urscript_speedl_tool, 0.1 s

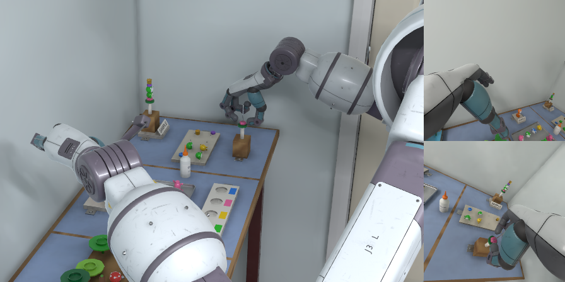R 103 862 1835, 0 100 1, -85 -1 53, 15, tips 24 33 133, 26 83 135, 9 54 92. L -232 633 1187, 6 63 77, 90 29 -31, 119, tips 21 13 152, 30 -130 154, 6 -130 154. Base. Camera 1762, 1 45 89, 100 -2 0

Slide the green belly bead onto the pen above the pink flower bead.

speedl(in_tool([0.000, 0.000, -0.030, 0.00, 0.00, 0.00]), a=5) # right
rq_move(223) # right
set_thumb([0.000, 0.000, 0.000]) # right
set_index([0.000, 0.000, 0.000]) # right
set_middle([0.000, 0.000, 0.000]) # right
speedl(in_tool([0.000, 0.000, 0.000, 0.00, 0.00, 0.00]), a=5) # left
rq_move(0) # left
set_thumb([0.000, 0.000, 0.000]) # left
set_index([0.000, 0.000, 0.000]) # left
set_middle([0.000, 0.000, 0.000]) # left
set_base([0.000, 0.000, 0.00])
